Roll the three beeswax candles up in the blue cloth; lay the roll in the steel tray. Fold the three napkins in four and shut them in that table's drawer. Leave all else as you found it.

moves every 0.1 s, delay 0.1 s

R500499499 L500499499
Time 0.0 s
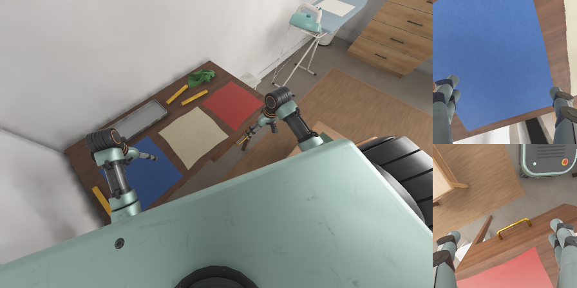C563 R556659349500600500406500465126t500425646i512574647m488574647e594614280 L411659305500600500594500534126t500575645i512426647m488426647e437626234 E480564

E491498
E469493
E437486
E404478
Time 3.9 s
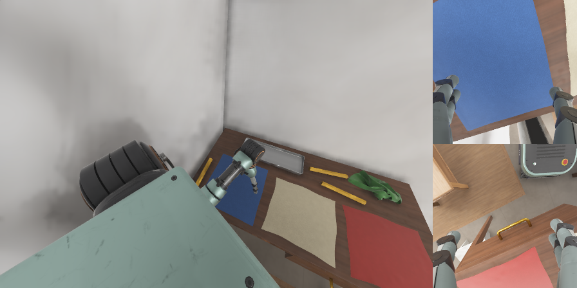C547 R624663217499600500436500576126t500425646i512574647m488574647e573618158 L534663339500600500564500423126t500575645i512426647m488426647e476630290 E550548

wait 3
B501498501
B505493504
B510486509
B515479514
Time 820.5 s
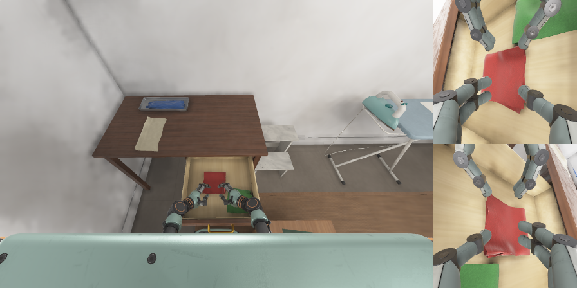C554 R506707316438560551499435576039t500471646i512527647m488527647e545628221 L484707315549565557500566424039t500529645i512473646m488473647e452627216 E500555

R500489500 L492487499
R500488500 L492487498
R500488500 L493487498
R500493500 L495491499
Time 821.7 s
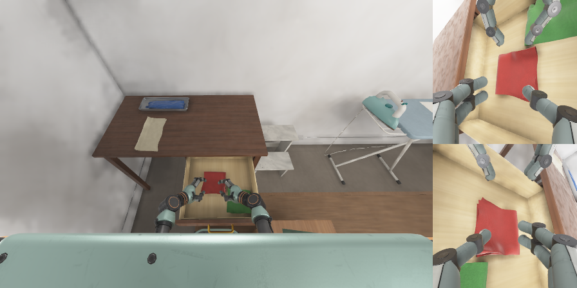C554 R506702320438560550499436577039t500471646i512527647m488527647e545628222 L479694320550566556501565424053t500536645i512466646m488466647e449626214 E500555

R498504514498500499500 L495481519500501500500
R498505515497501499500 L495480519499501499500
R498506517 L494479521
R498507518498500500500 L494480522
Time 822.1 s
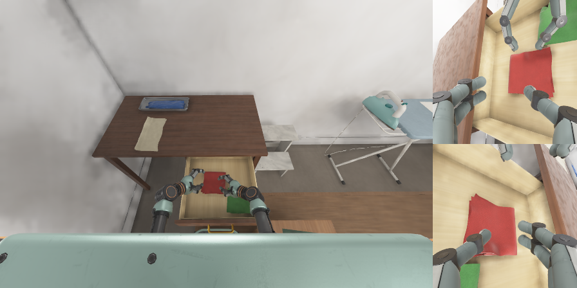C554 R506704328438562548499439579039t500471646i512527647m488527647e545629229 L477683330551566555501564423054t500536645i512465646m488465647e448628219 E500555

R499508518497500500500 L494482522499501499500
R499509517497501500500 L494483522
R498510516498501499500 L494485521
R498510516498500499500 L495487520499500500500
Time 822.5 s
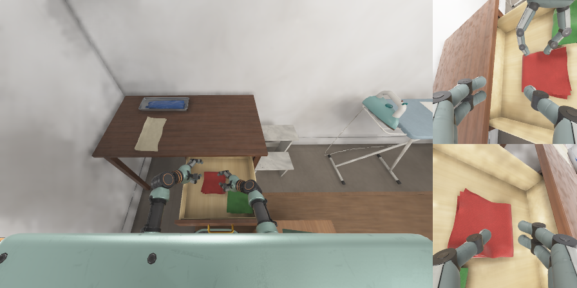C554 R505707334439564546500442581039t500471646i512527647m488527647e545630239 L475676338552566554501563423054t500536645i512465646m488465647e444630228 E500555

R499510515498500499500 L495489518
R499510513498500500500 L495490517499501499500
R499509512498500500500 L496491516
R499508511 L496493513
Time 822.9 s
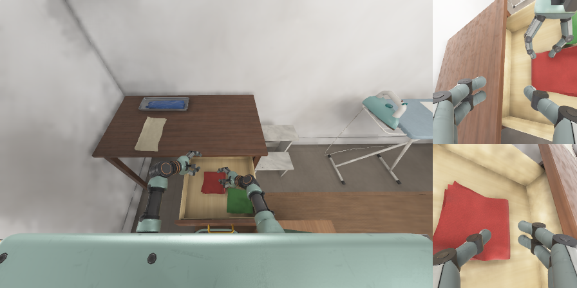C554 R505711340439566544500444583039t500471646i512527647m488527647e546629249 L474671346553566553500562422054t500536645i512465646m488465647e442631236 E500555

R499506508499500499500 L496495510
R499504504 L498498505
L499499501
hold
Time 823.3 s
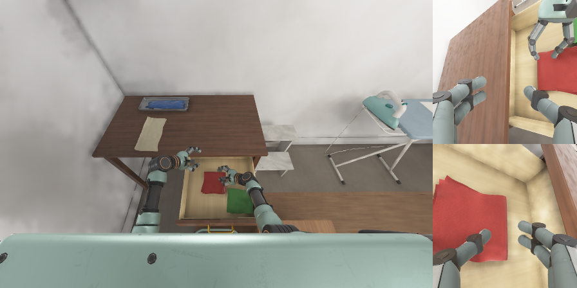C554 R505713343439567543499445584039t500471646i512527647m488527647e547629253 L473670349553566553500562422054t500536645i512465646m488465647e441631239 E500555

hold
hold
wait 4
R499503499 L499503499
R499509500e501509497 L499509499e503508500
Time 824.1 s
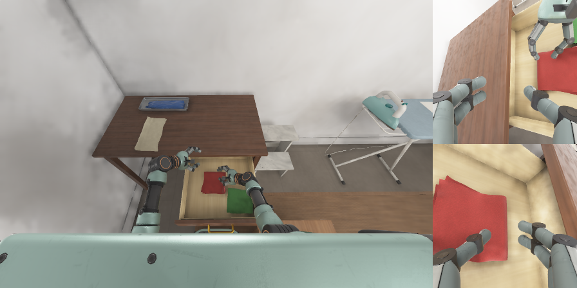C554 R505713343439567543499445584039t500471646i512527647m488527647e547629253 L473670349553566553500562422054t500536645i512465646m488465647e441631239 E500555

R500515500e501516497 L499515499e503515500
R500516500e501517496 L499515499e503516500
R499511500e501511497 L499510499e503510501
hold
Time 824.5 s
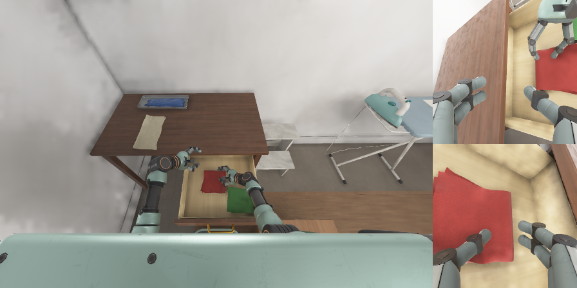C554 R505712343439567543499445584039t500471646i512527647m488527647e547629253 L473670349553566553500562421054t500536645i512465646m488465647e441631239 E500555

R499501499
hold
hold
L499501500
R500502500
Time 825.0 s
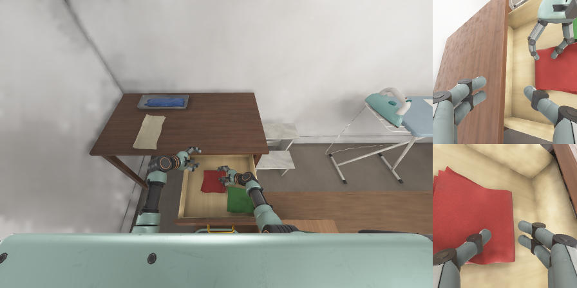C554 R505713343439567543499445584039t500471646i512527647m488527647e547629253 L473670349553566553500562422054t500536645i512465646m488465647e441631239 E500555

R499505500
R499507500
R499508500
R500508500
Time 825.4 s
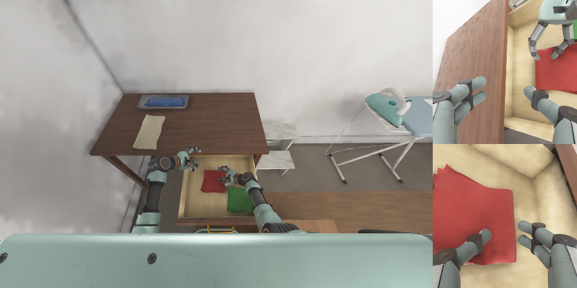C554 R505714343439567543499445584039t500471646i512527647m488527647e547629255 L473670349553566553500562422054t500536645i512465646m488465647e441631239 E500555

R499508500
R499506499
R499504499
hold
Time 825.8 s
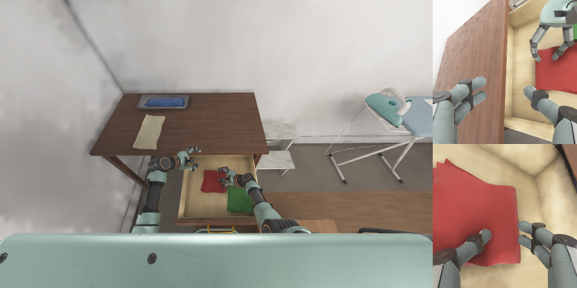C554 R505717343439567543499445584039t500471646i512527647m488527647e547628257 L473670349553566553500562422054t500536645i512465646m488465647e441631239 E500555

R499503500
R499504500
hold
hold
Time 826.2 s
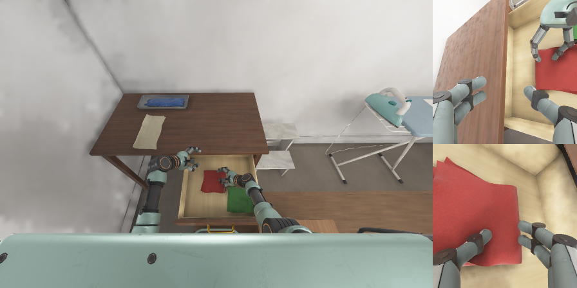C554 R505717343439567543499445584037t500473645i512527647m488527647e547628258 L473670349553566553500562422054t500536645i512465646m488465647e441631239 E500555

hold
R500503501
R500502504t500498501
R499502506
R499503507500501500500t500497501
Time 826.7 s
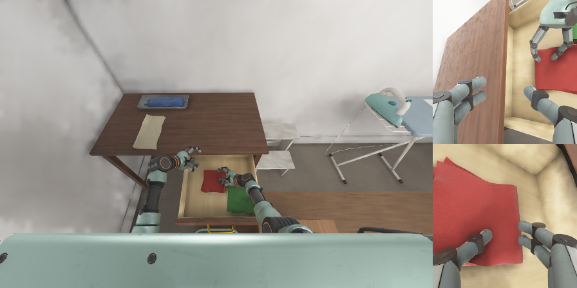C554 R505717344439567543499445584038t500472645i512527647m488527647e548628260 L473670349553566553500562422054t500536645i512465646m488465647e441631239 E500555

R499503507
R499503507500500499500
R499503508
R499503509
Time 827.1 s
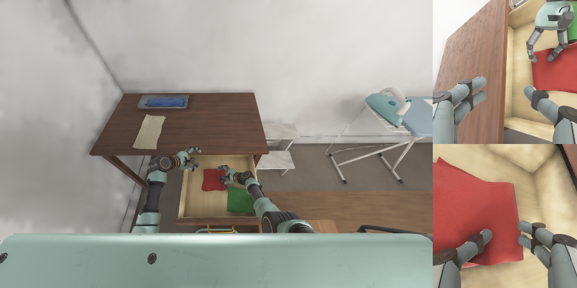C554 R505717347440567543500446584037t500472645i512527647m488527647e548626264 L473670349553566553500562422054t500536645i512465646m488465647e441631239 E500555

R499503509499500500500
R499503509t500496501
R499503509
R499503508500501499500t500496500
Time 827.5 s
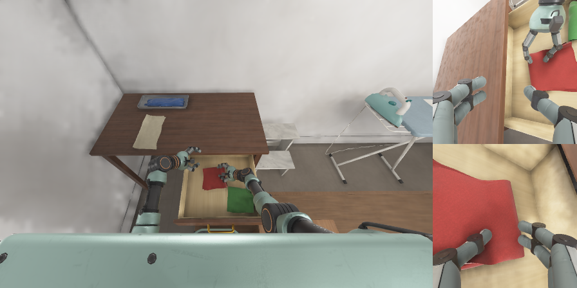C554 R505717351440567542500447585038t500472646i512527647m488527647e548624270 L473670349553566553500562422054t500536645i512465646m488465647e441631239 E500555

R499503508
R499503507
R499503507
R499504506t500498501
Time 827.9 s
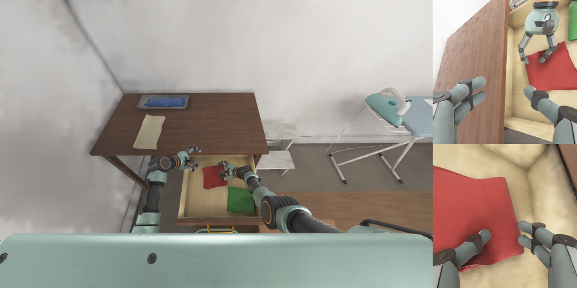C554 R505717354440568543500447585039t500470645i512527647m488527647e548622275 L473670349553566553500562422054t500536645i512465646m488465647e441631239 E500555

R499504504
Rt500498501
Rt500498501
hold
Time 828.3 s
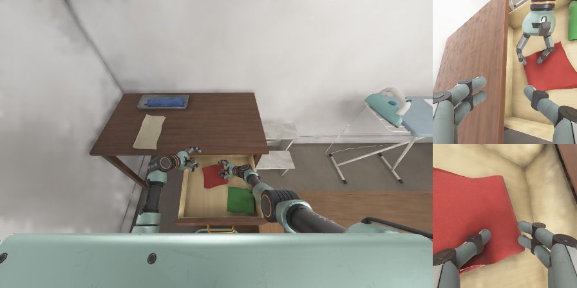C554 R504717355440568543500447585039t500471645i512527647m488527647e548620277 L473670349553566553500562422054t500536645i512465646m488465647e441631239 E500555

Rt500498501
R500503500500500499500
R502504500
R504504499500501499500
R506504500500501498500
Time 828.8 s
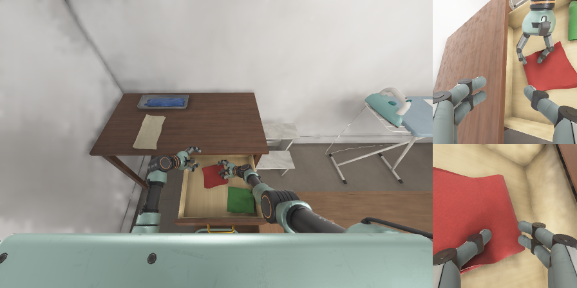C554 R506717355441569543500447585038t500472646i512527647m488527647e548621276 L473670349553566553500562422054t500536645i512465646m488465647e441631239 E500555

R506504500500501498500
R508504500500501497500
R509504499500501497500
R509505499500501497500
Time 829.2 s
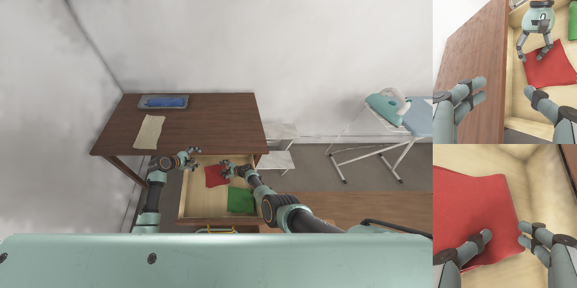C554 R509717356444571544500448585038t500472646i512527647m488527647e549623273 L473670349553566553500562422054t500536645i512465646m488465647e441631239 E500555

R509505499500501497500
R510504499500502497500t500496500
R511504499500502497500
R512504499500501496500t500495501
